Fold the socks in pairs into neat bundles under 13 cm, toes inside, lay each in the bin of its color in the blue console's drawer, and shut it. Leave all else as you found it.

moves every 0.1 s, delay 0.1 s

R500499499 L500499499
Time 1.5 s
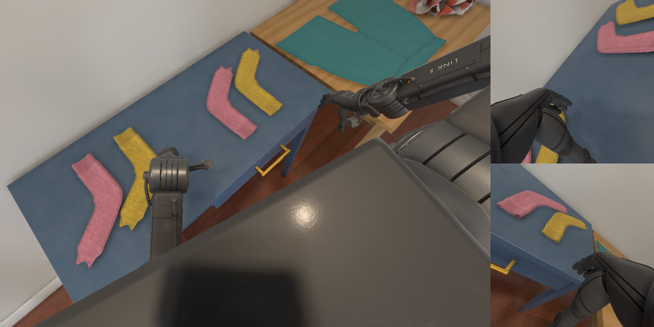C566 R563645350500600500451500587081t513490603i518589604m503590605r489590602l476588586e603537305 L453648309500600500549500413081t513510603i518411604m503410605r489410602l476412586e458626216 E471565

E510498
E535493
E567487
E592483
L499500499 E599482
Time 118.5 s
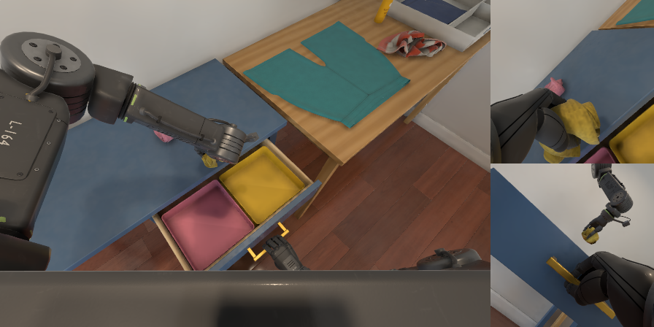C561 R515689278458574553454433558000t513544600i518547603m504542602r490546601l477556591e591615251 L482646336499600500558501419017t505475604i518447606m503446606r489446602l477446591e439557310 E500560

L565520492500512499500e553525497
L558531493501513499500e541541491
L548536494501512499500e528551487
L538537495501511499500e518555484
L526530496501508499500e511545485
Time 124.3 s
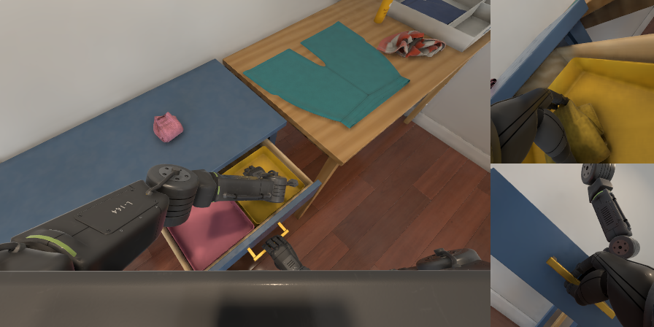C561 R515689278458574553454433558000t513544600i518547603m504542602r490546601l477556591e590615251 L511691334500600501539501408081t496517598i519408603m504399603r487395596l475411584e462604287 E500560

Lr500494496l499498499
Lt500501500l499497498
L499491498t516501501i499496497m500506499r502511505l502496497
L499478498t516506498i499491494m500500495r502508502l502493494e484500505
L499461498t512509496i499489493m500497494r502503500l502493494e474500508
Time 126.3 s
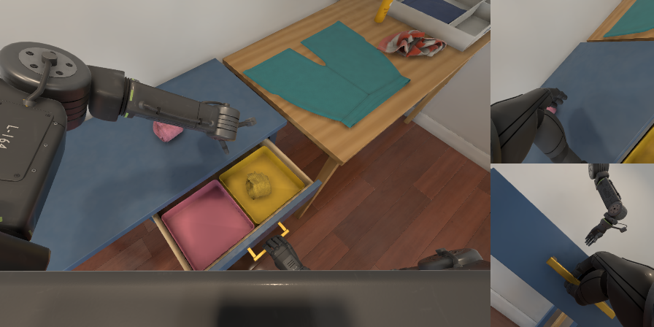C561 R515689278458574553454433558000t513544600i518547603m504542602r490546601l477556591e591614251 L472646354500600500550500413081t512525595i518397595m504397597r490396593l476401577e426559308 E500560

L434496531500494501500
L435496531500494500500e472497490
L435496531501493500500e477496491
L435496531501493500500
L438497529501494500500
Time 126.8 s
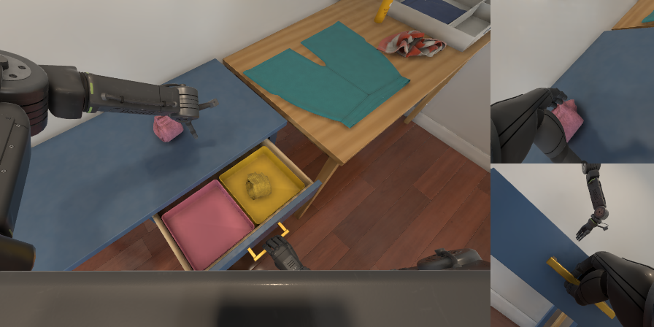C561 R515689278458574553454433558000t513544600i518547603m504542602r490546601l477556591e591615251 L447645367500600500557500418081t512525595i518397595m504397597r490396593l476401577e414559304 E500560

L445497526500495500500
L458497519
L475497511501498501500
hold
hold
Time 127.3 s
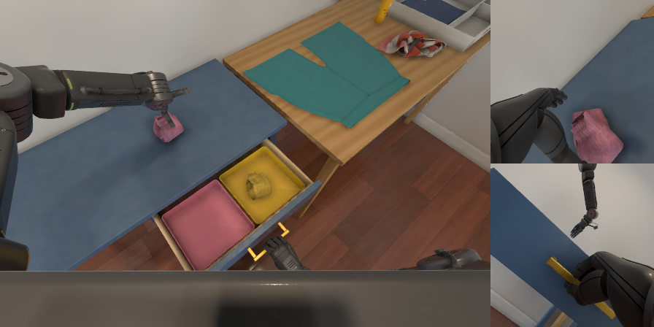C561 R515689278458574553454433558000t513544600i518547603m504542602r490546601l477556591e591615251 L431645374500600500561500421081t512525595i518397595m504397597r490396593l476401577e410560302 E500560

L499498499
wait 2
L500508499
L501517500500499499500
L501526501e515517504
L501530500
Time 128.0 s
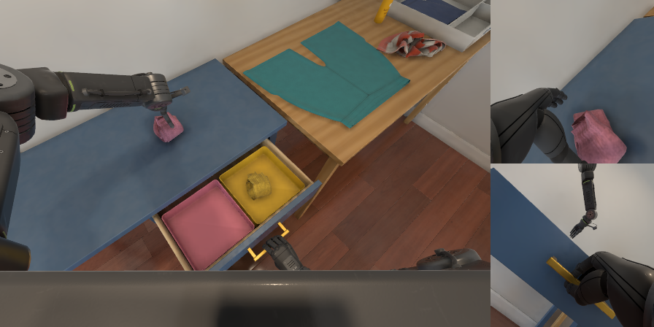C561 R515689278458574553454433558000t513544600i518547603m504542602r490546601l477556591e591615251 L431648375500600500561500421081t512525595i518397595m504397597r490396593l476401577e412563302 E500560

L501530500
L500528499
L500524498e510524498
L500519498e507522497
L500512498
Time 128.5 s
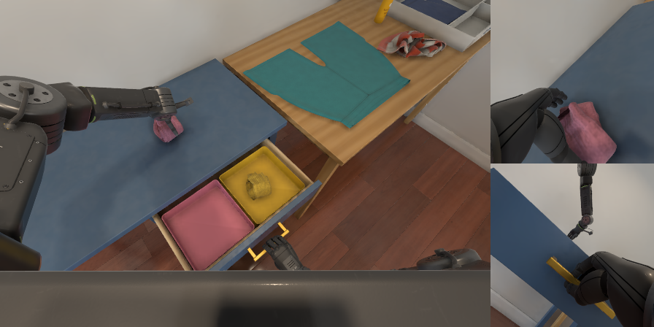C561 R515689278458574553454433558000t513544600i518547603m504542602r490546601l477556591e591615251 L431659376500600500562499421081t512525595i518397595m504397597r490396593l476401577e416569303 E500560

L500506498
hold
hold
hold
Lt494499500i501503502m500503503r499502503l496502502
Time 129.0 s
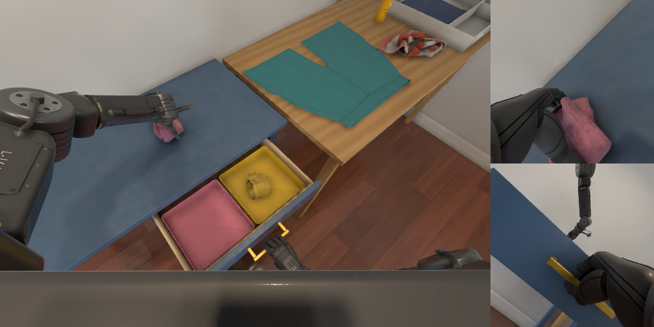C561 R515689278458574553454433558000t513544600i518547603m504542602r490546601l477556591e591614251 L431662376500600500562500421081t512525595i518397595m504397597r490396593l476401577e417572302 E500560

Lt492493504m500506503r499507503l498505505
Lt493488506i501507504m499508503r498507503l498505504
Lt494489504i502507503m499508502r497508503l497506505
Lt494482504i502507503m499506502r497508503l497506504
Lt496481504i501508503m499505502r498508502l498507504
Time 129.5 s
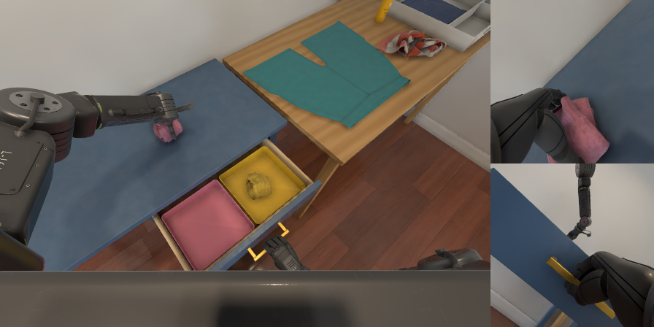C561 R515689278458574553454433558000t513544600i518547603m504542602r490546601l477556591e591614251 L431662376500600500562500421081t503513601i519404600m503405601r487405598l472408583e417572302 E500560

Lt498484503i500507502m499504502r500508502l498507504
Lt501486503i500507502m500505502r501508502l498507503
Lt501489502i500506502m500505502r501508501l498507503
Lt502491501i500505502m500505502r501507501l499507503
Lt502492501i500505502m500505502r500506501l501507502
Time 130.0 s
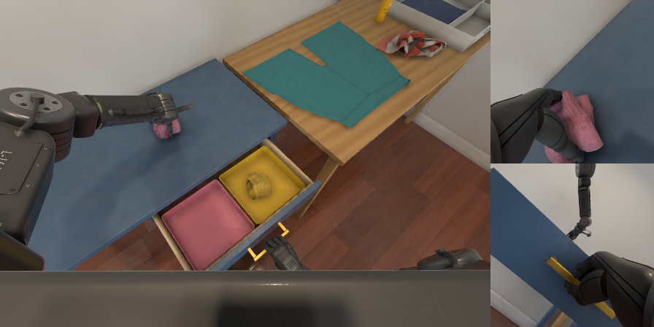C561 R515689278458574553454433558000t513544600i518547603m504542602r490546601l477556591e591614251 L431662376500600500562500421063t501490606i520415603m502413604r487419600l468420589e417572302 E500560

Lt502492500i499506501m500506501r500505501l502506502
Lt501492499i499507501m500506501r500505501l502506502
Lt501494499i499506501m500506501r501505501l502506501
Lt501495499i500505501m500505501r501505501l502506501
Lt501494499i500505501m500506501r501505501l502506501
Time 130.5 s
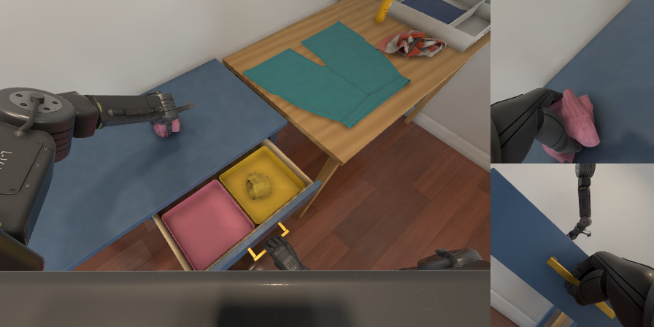C561 R515689278458574553454433558000t513544600i518547603m504542602r490546601l477556591e591614251 L431662376500600500562500421046t503481605i519424605m502421606r487426602l472430592e417572302 E500560

L501497498t501494499i500505501m500506501r501505501l502506501
L500486498t501494499i500505501m501506501r500506500l502506500
L501474497500501500500t501495499i500506500m501506500r500506500l502506500
L504460491500503500500t501495499i499506500m500506500r500506500l502506500
L508453481500505500500t501497499i499506500m500506500r501505500l502506500
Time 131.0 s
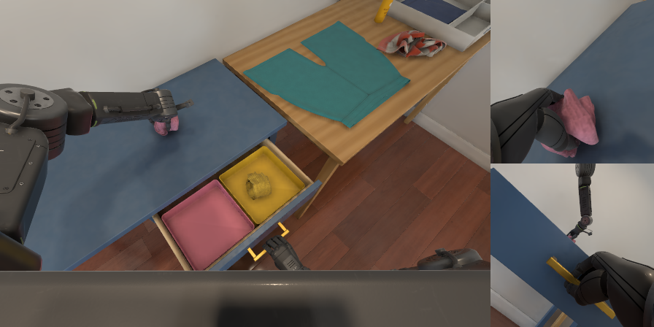C561 R515689278458574553454433558000t513544600i518547603m504542602r490546601l477556591e591614250 L431656375500600500561500421031t504474604i519432606m503430607r488434603l474440592e414568302 E500560

L516461464499510499500i499505500m500506500r501505500l502506499e468467489
L523475448498515499500i500505500m500506500r501505500
L529488436497518498500i500505500m500506500r500505500
L531495431497520498500i500505500m500506500r500505500
L532498429497520498500i500505500m501506499r500505500e478494485
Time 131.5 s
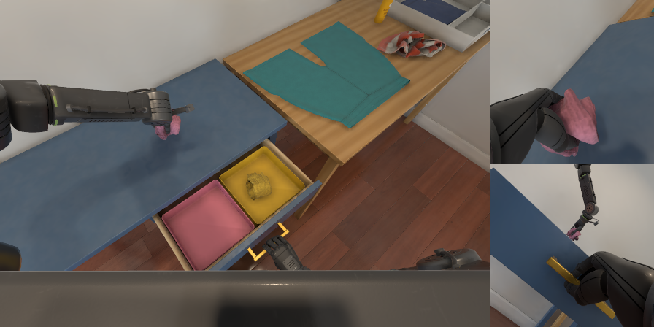C561 R515689278458574553454433558000t513544600i518547603m504542602r490546601l477556591e591615251 L438647360501600498548498412024t505474604i518438606m503437607r489441603l476445591e403560298 E500560

L533498428497521499500i500505500m501506499r501505499e482496487
L533499428497521499500i499506500m500506499r501504499
L533499428497521499500i499506499m500506499e485509486
L533499428497521499500i499506499m500505499
L533500428496521499500i500504499
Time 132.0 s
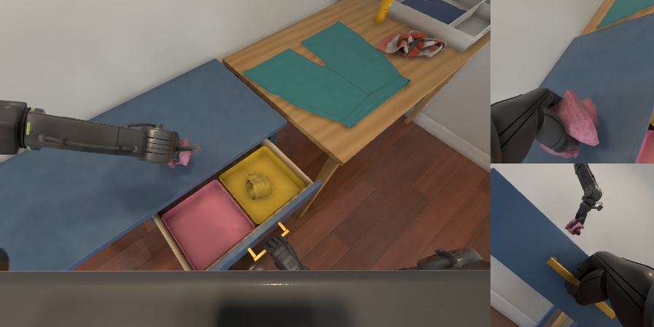C561 R515689278458574553454433558000t513544600i518547603m504542602r490546601l477556591e591614251 L452646331501600495520495402018t505475604i518445606m503445606r490446602l476445591e394560291 E500560

L533505430496522499500
L531512434496523499500e506517500
L528524441496523500500e506526499
L523534449497523500500e507533496
L518538460497521500500e504538490
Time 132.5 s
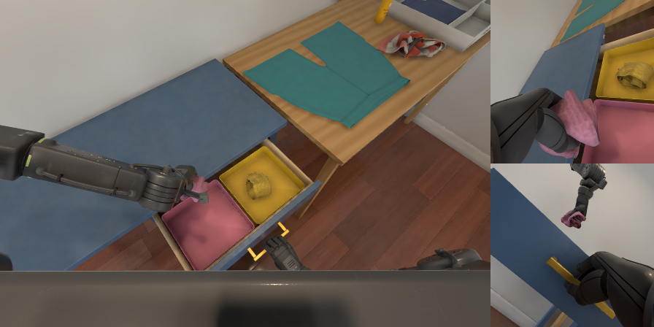C561 R515689278458574553454433558000t513544600i518547603m504542602r490546601l477556591e591615251 L462651309499600490493490401017t505475604i518446606m503445606r490446602l476445591e395566290 E500560

L514536469498518500500e503534489
L508525480498512500500
L505514489
hold
L501501497
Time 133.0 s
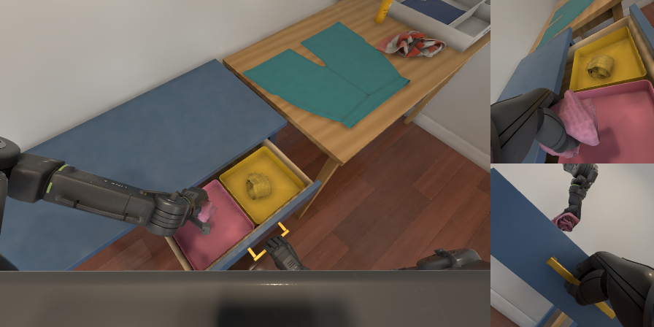C561 R515689278458574553454433558000t513544600i518547603m504542602r490546601l477556591e591615251 L466662299497599488475488404017t505475604i518446606m503445606r490446602l476445591e396577287 E500560

hold
hold
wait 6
L500510499
L500523499
L500538499501501500500e507526492
